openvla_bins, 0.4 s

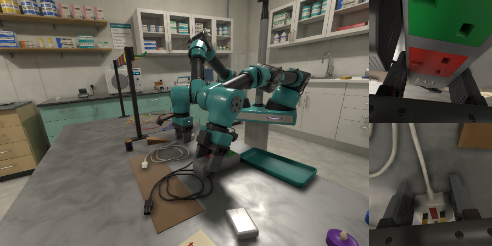R -6 68 746, 6 96 28, -55 -21 81, 49. L 65 120 499, -29 95 9, 49 23 -84, 55. Camera 292, -6 -96 -29

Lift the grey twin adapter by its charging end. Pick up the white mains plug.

127 107 122 124 128 125 108 130 103 121 128 128 130 123
